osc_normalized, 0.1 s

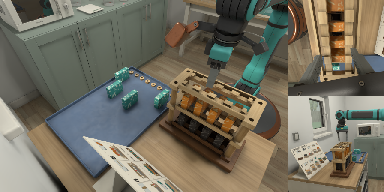R 698 -23 1096, 0 0 -100, 97 24 0, 62. Camera 1153 128 1436, -50 -51 -70, -71 71 -1

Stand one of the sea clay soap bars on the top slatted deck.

[-0.003, -0.069, 0.034, 0.001, 0.001, 0.119, 0.23]
